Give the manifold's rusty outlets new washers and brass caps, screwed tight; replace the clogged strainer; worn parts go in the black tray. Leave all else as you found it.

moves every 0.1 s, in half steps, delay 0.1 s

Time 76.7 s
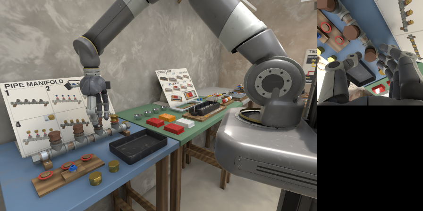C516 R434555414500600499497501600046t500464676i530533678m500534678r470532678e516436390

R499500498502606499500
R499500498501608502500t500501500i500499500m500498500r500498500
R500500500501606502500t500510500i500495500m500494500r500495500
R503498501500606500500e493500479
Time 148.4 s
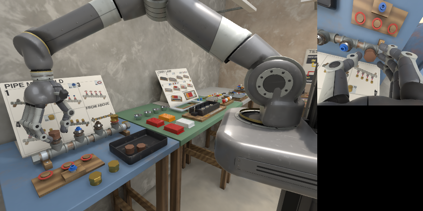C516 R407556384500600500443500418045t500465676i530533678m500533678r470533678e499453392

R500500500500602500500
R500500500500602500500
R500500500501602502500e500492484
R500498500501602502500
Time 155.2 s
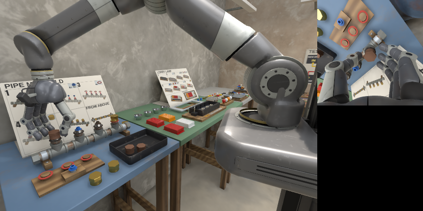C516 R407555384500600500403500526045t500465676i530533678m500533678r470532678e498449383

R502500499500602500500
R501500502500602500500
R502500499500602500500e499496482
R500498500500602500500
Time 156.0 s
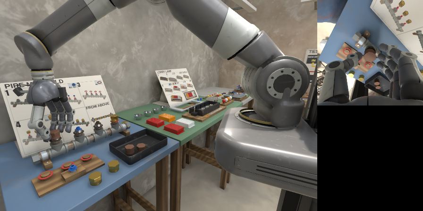C516 R407555384500600500518500598045t500465676i530533678m500533678r470532678e497448373

R500500500500606500500t500501500i500498500m500498500r500499500
R500500500500606500500t500505500i500495500m500494500r500495500
R500500500500608500500i500495500
R500500500500580500500i500495500m500494500
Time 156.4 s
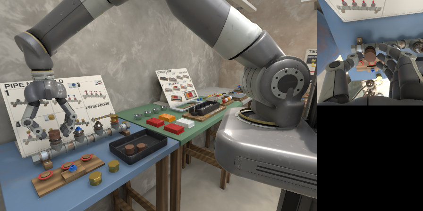C516 R407555384500600500584500554040t500467676i530530678m500530678r470530678e496448367

R500500500500534500500t500504500i500495500m500494500r500495500
Rt500504500i500495500
Rt500500501i500499500m500499499r500501500
Rt500511496i500495498m500494497r500496498
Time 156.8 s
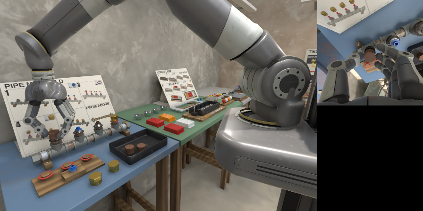C516 R407555384500600500595500530032t500471676i530525678m500526679r470525678e496448364

R500500500500470500500t500521492i500491497m500488496r500491497
R500500500500426500500t500525490i500488496m500485496r500488497e503498526
R501498502500400500500t500521491i500492497
R504498502500392500500t500520493i500494499m500482495r500494499
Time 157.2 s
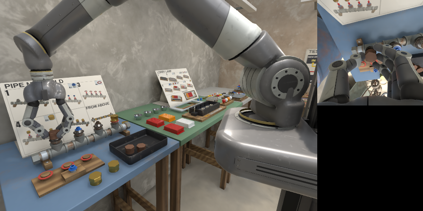C516 R406555384500600500571500570028t500476674i530514674m500527678r470516675e496448368

R504498502500390500500t500515495i500500501m500485496r500499500
R502498503500390500500t500511497i500502502m500487497r500502501
R503498505500390500500t500506498i500505502m500489498r500506502
R502498503498394501500t500504499i500506502m500491498r500507502
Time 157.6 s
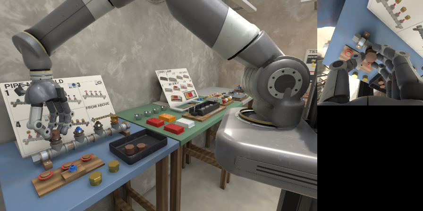C516 R407555383500600501496499600029t500475675i530515676m500527679r470516675e497448373

R500498504498396501500t500502499i500506501m500492498
R499500503500396500500t500501499i500505501m500493498r500504501e504504535
R499500503500396500500r500503501
R501498502500396500500t500505498i500501500m500492498r500501500
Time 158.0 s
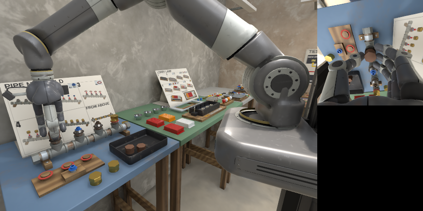C516 R407555384500600501433500574030t500473675i530521677m500526679r470521677e498448378

R500498500500396500500t500510498i500498500m500491498r500498500
R500500500499396498500t500516495i500494498m500488497r500495498
R500500500499396498500t500517494r500494498
R498500501500396500500t500514495i500496499r500496499
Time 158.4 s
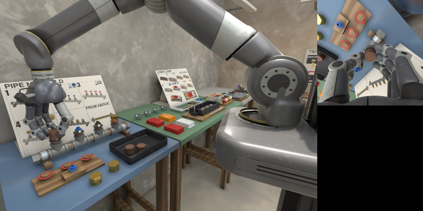C516 R407555384500600500400500504029t500474675i530518676m500526679r470519676e499449384

R498498501500398500500t500511496i500500501m500489497r500500501
R497498499500398500500t500507498i500502501m500491497r500503501
R497500499500396500500t500505499i500503501m500492498r500504501
R499498498500396500500t500504499i500504501m500493498r500504501
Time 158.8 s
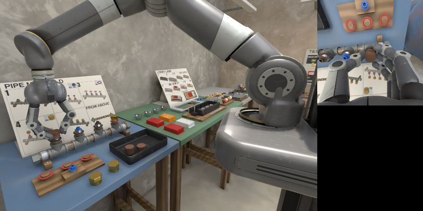C516 R407555384500600500434500425029t500474675i530517677m500526679r470519677e499451390

R499500498500398500500t500503500e500514525
R500500500500400500500
R500500500500402500500t500504499
R500500500502402499500
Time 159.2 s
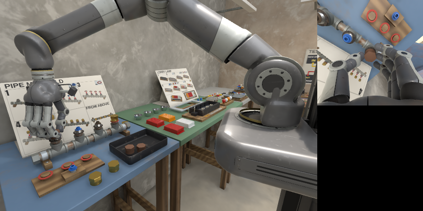C516 R407555384499600500505500400030t500473676i530520677m500526679r470521677e500453395

R500500500502402499500i500501500m500494499r500501500
R502500499499400498500t500503499e501522534
R502500499499412498500t500502499m500496499e501534550
R500500500500452500500t500501500i500499500m500499500r500499500
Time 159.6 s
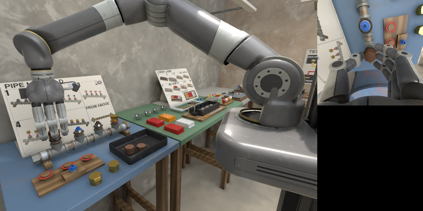C516 R407555384500600500570500429031t500472676i530521677m500526679r470522677e500458402

Rt500499500i500501500m500501500r500501500
R500500500500504500500t500498500i500502500m500503500r500502500
R500502500500520500500t500497500i500504500m500504500r500504500
R502502499500556500500t500495499i500508500m500506499r500506500e499478466
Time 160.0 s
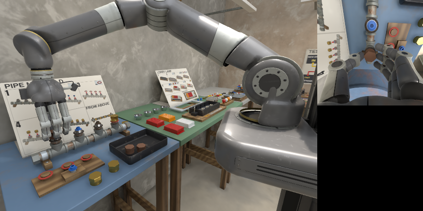C516 R407555384500600500570500428035t500471676i530523677m500529679r470524677e500458402

R501498497500586500500t500494499i500510500m500505499r500508500
R499496498500596500500t500495500r500507501
R499500503500598500500t500497500i500505501
R500500504500600500500
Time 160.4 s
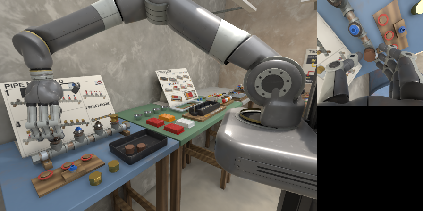C516 R407555384500600500507500400045t500465676i530532678m500533678r470531678e500454395

R502498499500600500500
R502500499500602500500r500501500
R500500500500602500500
R500500500500602500500
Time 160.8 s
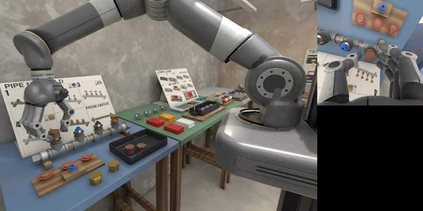C516 R407555384500600500435500424046t500465676i530533678m500533678r470532678e499452391

R500500500501602502500
R500500500501602502500
R500498500500602500500
R500498500500602500500
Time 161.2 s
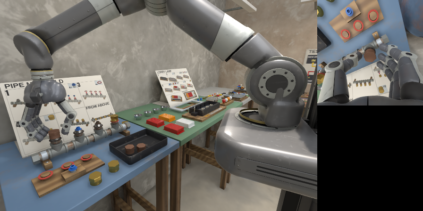C516 R407555384500600500402500483046t500465676i530533678m500533678r470533678e499450387

R501500502500604500500
R502500499500602500500
R500500500500602500500
R500500500500602500500
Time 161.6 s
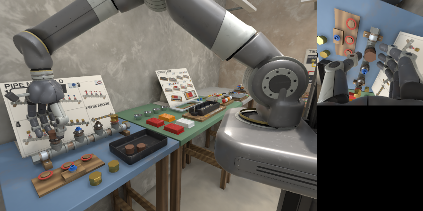C516 R407555384500600500425500566046t500465676i530533678m500533678r470533678e498449380

R500500500501602502500
R500498500501602502500
R502498499500602500500e499496482
R500500500500604500500
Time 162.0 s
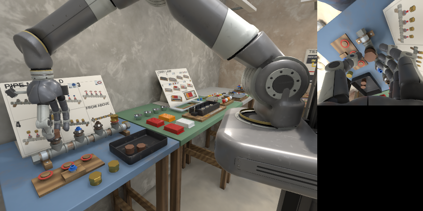C516 R407555384500600500493500600046t500465676i530533678m500533678r470533678e498448374

R500502500500608500500
R500500500500606500500
R500500500500606500500t500504500i500495500m500496500r500495500
R500500500501608502500t500505500i500494500m500495500
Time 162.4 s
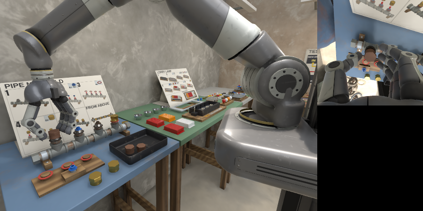C516 R407555384500600500561500580046t500465676i530533678m500533678r470533678e497448370

R500500500501602502500m500495500r500495500
R500500500500566500500t500505500i500494500m500495500r500495500
Rt500505500m500495500r500495500
R501500502t500505500m500495500
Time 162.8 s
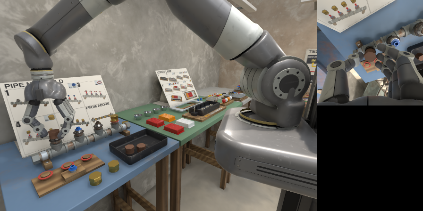C516 R407555384500600500595500531034t500470676i530526678m500528678r470527678e496448364

Rt500505499i500497499m500497499r500498499
R500498500500500500500t500513496i500494498m500493498r500494498
Rt500519493i500491497m500490497r500491497
R501500502500478500500t500516494i500493498m500491497r500494498
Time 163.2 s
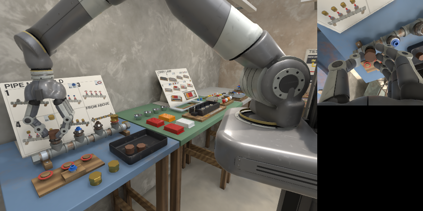C516 R407555384500600500595500531029t500474675i530519677m500527678r470520677e496448364

R503498501500436500500t500514495i500495499m500489497r500495499
R504498502500404500500t500509497i500499500m500491498r500500501
R504498502500390500500t500507498i500501501m500492498r500501501
R504498502500390500500t500505499i500503501m500493499r500503501e507496537
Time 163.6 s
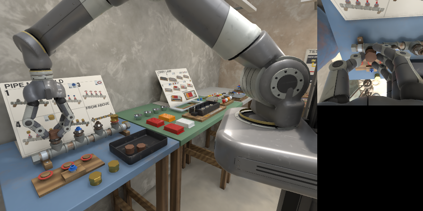C516 R407555384500600500559500581029t500475675i530515676m500527678r470517676e497448369

R502498503500390500500t500503499i500504501m500494499r500503501
R502498503500390500500t500502499i500504501m500495499r500504501
R501500502500392500500t500502499
R501500502498394501500
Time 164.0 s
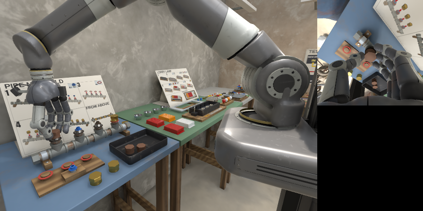C516 R407555384500600501480499598031t500473676i530519677m500527679r470520677e498448375

R501500502498396501500t500505499m500494499
R500498500500396500500t500508498i500498500m500493498r500498500
R500500500500396500500t500509497
R498500501500398500500t500508498
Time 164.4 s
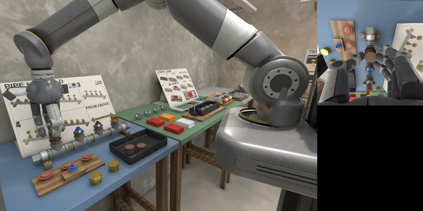C516 R407555384500600500416500554030t500473676i530519677m500526679r470520677e499448381

R499498503500398500500t500506499
R498498501500396500500t500505499i500501500m500495499r500501500
R498500501500396500500t500503499i500502500r500502500
R500500500500396500500t500503499m500496499e501512530
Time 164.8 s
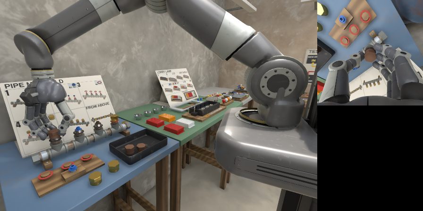C516 R407555384500600500401500488030t500473676i530518677m500526679r470519677e499449385

R499500498500398500500t500502499i500502500r500502500
R500500500500398500500
R500500500500398500500t500505499i500500501m500495499r500500501
R500500500502398499500t500507498i500498500m500494498r500498500
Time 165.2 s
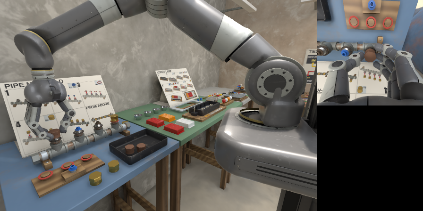C516 R407554384499600500439500421031t500472676i530520677m500526679r470521677e500451390

R500500500502400499500t500509497i500497499m500493498r500497499
R499500498499402498500t500507498i500498499r500498499
R499500498499400498500t500505499m500494499
R501500497500400500500t500504499i500501501m500495499r500501501
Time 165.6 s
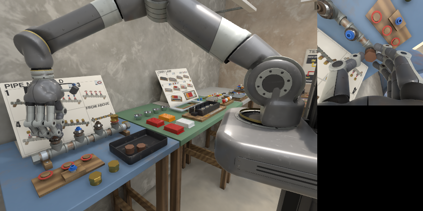C516 R407554384500600500510500401030t500473676i530518677m500526678r470519677e500453394

R502500499500400500500e503518533
R502500499500408500500t500503499i500501500m500496499r500501500e502532552
R500500500500444500500t500502500i500500499m500499500r500499500
R500500500500480500500t500500499m500501500r500500499
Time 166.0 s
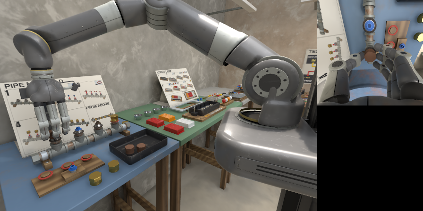C516 R407554384500600500574500432031t500473676i530519677m500527679r470520677e500458402

R501500497500502500500t500498500i500502500m500502500r500502500
R502500499500516500500t500497500i500503500m500504500r500504500
R502500499500548500500t500496500i500505500m500505500r500505500e500482472
R500500500500582500500t500492500i500511501m500506500r500510501e500472459
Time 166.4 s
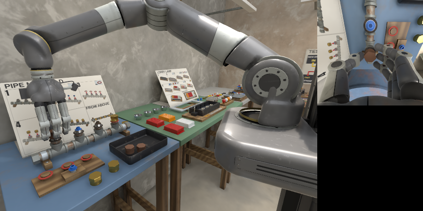C516 R407555384500600500562500422037t500470676i530522677m500530679r470523677e500457400

R498498501500596500500t500495500i500511501m500503499r500509500
R499498503500598500500
R501500502500598500500r500504501
R501500497500600500500r500502501
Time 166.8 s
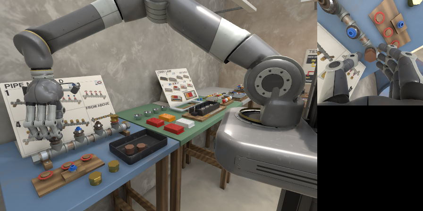C516 R407554384500600500492500400045t500465676i530532678m500533678r470532678e500453394

R500500500500602500500
R501500502500602500500
R501500502500602500500
R500500500500602500500
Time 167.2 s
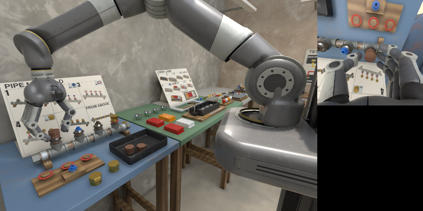C516 R407555384500600500431500428045t500465676i530532678m500533678r470533678e499451390

R499500498500604500500
R500500500500604500500e500494484
R502498499500602500500
R501500502500602500500
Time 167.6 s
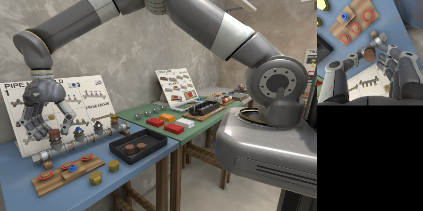C516 R407555384500600500400500509045t500465676i530532678m500533678r470533678e499449385

R500500500500602500500
R500500500500602500500
R500500500501602502500
R500500500501602502500
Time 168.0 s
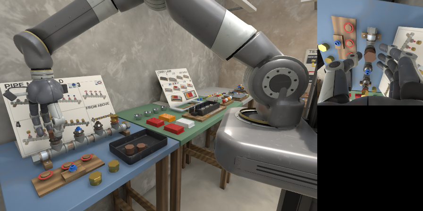C516 R407555384500600500436500577045t500465676i530532678m500533678r470533678e498448379

R502500499500602500500
R500500500500602500500
R500500500500604500500e497500479
R500500500500606500500
